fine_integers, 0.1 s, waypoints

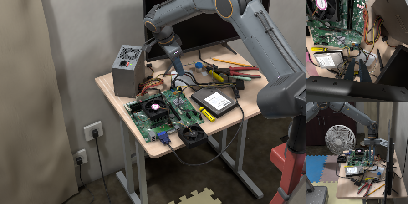R 768 30 88, -3 -31 -95, 100 -7 0, 16. Camera -564 814 1312, 67 -33 -67, -48 -88 -4
76759,2998,8823,21302,19801,-3437,1558

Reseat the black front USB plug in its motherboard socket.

78274,2841,8423,20181,18878,-4948,1559
